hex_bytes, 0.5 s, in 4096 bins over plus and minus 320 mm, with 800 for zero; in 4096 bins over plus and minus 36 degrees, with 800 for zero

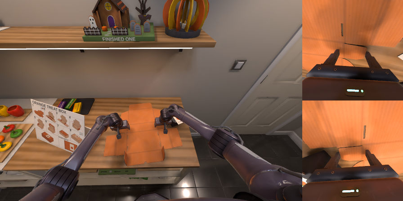R 79 769 476, -6 97 25, -99 -3 -13, 81. L -211 762 438, 1 96 27, -99 5 -14, 83. Base. Head -7 46. Camera 785, 0 72 69, 100 0 0

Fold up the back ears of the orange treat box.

8018088008008008004557BB7766ECA4F80A75D831800800800800800
